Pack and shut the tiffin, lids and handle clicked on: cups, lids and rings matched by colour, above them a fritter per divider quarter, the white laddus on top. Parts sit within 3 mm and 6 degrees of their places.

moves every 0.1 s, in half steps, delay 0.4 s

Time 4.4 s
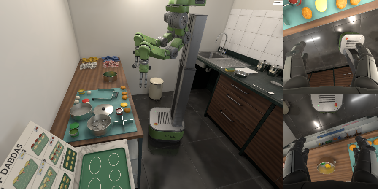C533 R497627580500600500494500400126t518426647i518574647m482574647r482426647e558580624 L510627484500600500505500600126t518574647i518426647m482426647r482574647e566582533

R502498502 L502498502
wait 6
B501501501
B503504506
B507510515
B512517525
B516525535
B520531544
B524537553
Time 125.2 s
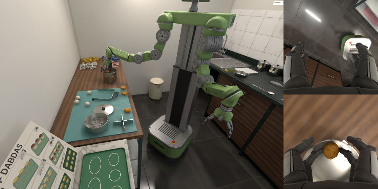C533 R407657604469593521556500583086t518449647i518550647m482530647r482470647e500607570 L625659397500600500426500568126t518574647i518426647m482426647r482574647e623617471

Rm500505500r500496500
Rr500498500
Rm500502499
hold
Rr500500499
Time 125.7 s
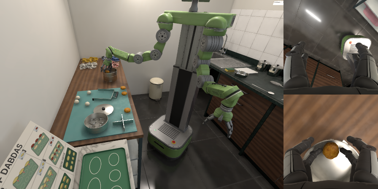C533 R407657604469593521556500583086t518449647i518550647m482535647r482465647e500607570 L625659397500600500426500568126t518574647i518426647m482426647r482574647e623617471

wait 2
R502474500
R504446500500502500500
R511422489500510500500
R525416471500520500500
R545442438500536500500
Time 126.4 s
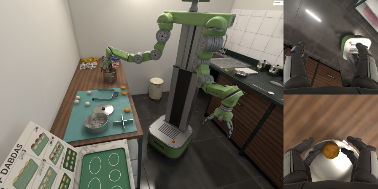C533 R407656604469593521556500583086t518449647i518550647m482538646r482464646e500607570 L625659397500600500426500568126t518574647i518426647m482426647r482574647e623617471

R566478409500550498500
R576506394500560498500
R578516394500566498500
R578524398500570498500
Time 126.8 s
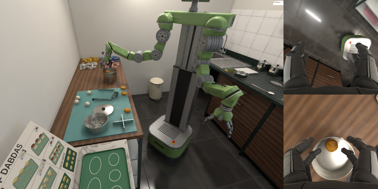C533 R412641598472593525567501574086t518449647i518550647m482538646r482464646e502604566 L625659397500600500426500568126t518574647i518426647m482426647r482574647e623617471

R577524400500570498500
R575524400500572498500
R573522401500572498500
R572522399500572498500
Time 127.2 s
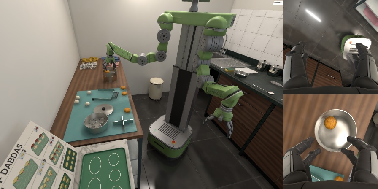C533 R426642579483593534590501543086t518449647i518550647m482538646r482464646e511608555 L625659397500600500426500568126t518574647i518426647m482426647r482574647e623617471

R574522396498570498500
R578524394498570498500
R578524394500568498500
R574524398500562498500
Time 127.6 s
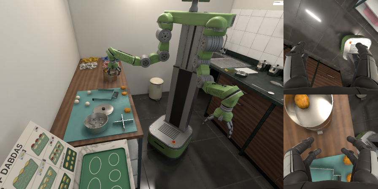C533 R442647558502593538600501493086t518449647i518550647m482538646r482464646e514607548 L625659397500600500426500568126t518574647i518426647m482426647r482574647e623617471

R567522407498554498500
R555522423498542498500
R543522440498530498500
R529520460498520498500
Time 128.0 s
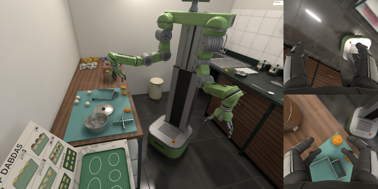C533 R459653533521593531582501442086t518449647i518550647m482538646r482464646e518599542 L625659397500600500426500568126t518574647i518426647m482426647r482574647e623617471

R519516478498512498500
R511512489500508498500
R505510493
R502506498498502500500
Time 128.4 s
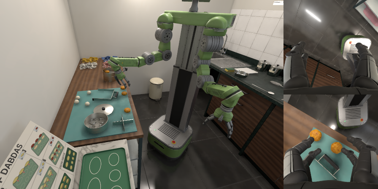C533 R468656520527593525567501426086t518449647i518550647m482538646r482464646e520599540 L625660397500600500426500568126t518574647i518426647m482426647r482574647e623617471

R502504500
hold
hold
hold
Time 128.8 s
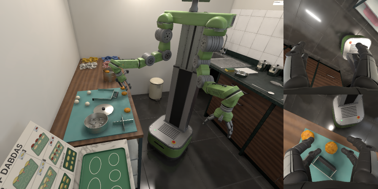C533 R470659517529592524563500422086t518449647i518550647m482538646r482464646e520601539 L625659397500600500426500568126t518574647i518426647m482426647r482574647e623617471

hold
hold
R498500504
hold
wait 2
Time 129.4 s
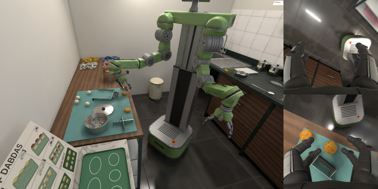C533 R470660517529593523563500422086t518449647i518550647m482538646r482464646e520601539 L625660397500600500426500568126t518574647i518426647m482426647r482574647e623617471

R500516502
R498534500
R498544500
R498542500
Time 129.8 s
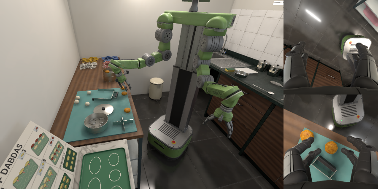C533 R470660518529593523563500422086t518449647i518550647m482538646r482464646e520601539 L625659397500600500426500568126t518574647i518426647m482426647r482574647e623617471

R500534502
R502522502500502502500
R502514502
R502510502500500500500
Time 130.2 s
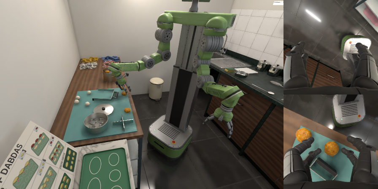C533 R469669517530593523563500422086t518449647i518550647m482538646r482464646e519608539 L625659397500600500426500568126t518574647i518426647m482426647r482574647e623617471

hold
R500502502
hold
hold
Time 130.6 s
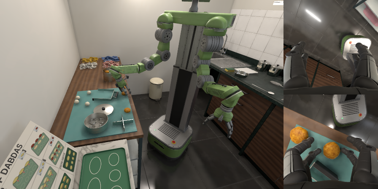C533 R470672518529593524562500422086t518449647i518550647m482538646r482464646e519611539 L625659397500600500426500568126t518574647i518426647m482426647r482574647e623617471

Rm500495500r500504500
Rm500496500
Rm500496500
Rm500496500r500504500
Rm500496500
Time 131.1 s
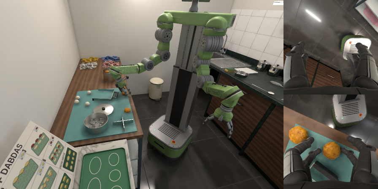C533 R469672518529593524563500422086t518449647i518550647m482537646r482464646e519611539 L625659397500600500426500568126t518574647i518426647m482426647r482574647e623617471

Rm500496500r500503500
Rm500496500r500503500
Rr500503501
hold
Rr500503500
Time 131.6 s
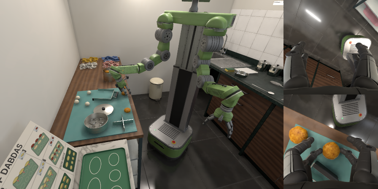C533 R469672518529593524563500422086t518449647i518550647m482532647r482469647e519611539 L625659397500600500426500568126t518574647i518426647m482426647r482574647e623617471

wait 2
R499478506
R494456517500498500500
R483444540500496500500
R472444568500494500500
R460448589500494500500
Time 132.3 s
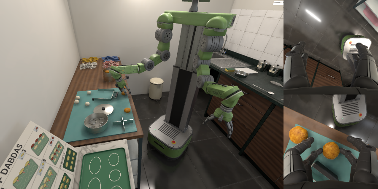C533 R469671518529593524563500422086t518449647i518550647m482531647r482469647e519610539 L625660397500600500426500568126t518574647i518426647m482426647r482574647e623617471

R454456602500492500500
R451460609502490500500
R451460609502488500500
R451460609502488500500
